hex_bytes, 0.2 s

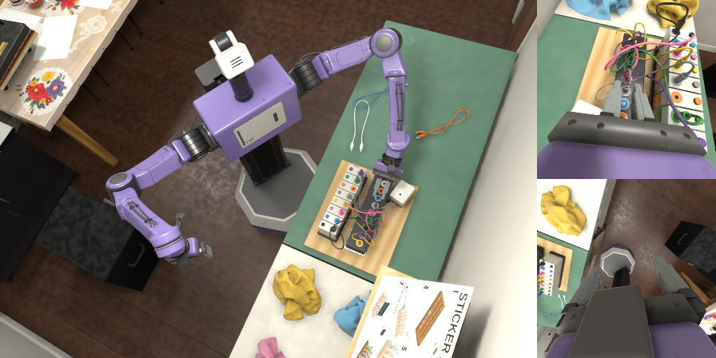R -452 1281 264, 0 100 0, -98 0 -17, 94. L 157 1550 528, -32 65 -69, -90 1 43, 21. Base. Camera 2490, -15 92 36, 99 17 0

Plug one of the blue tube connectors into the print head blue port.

80080080080080080000080E8067F1800800800C6E800800800
